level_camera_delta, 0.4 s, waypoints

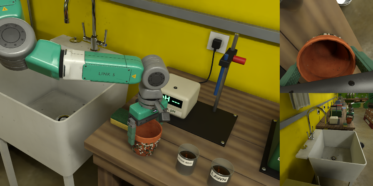R 61 571 608, -1 100 0, -78 -1 -62, 99. Base. Camera 945, 4 57 82, 100 -8 0

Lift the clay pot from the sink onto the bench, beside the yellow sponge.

R500500500500500500511 B500500500
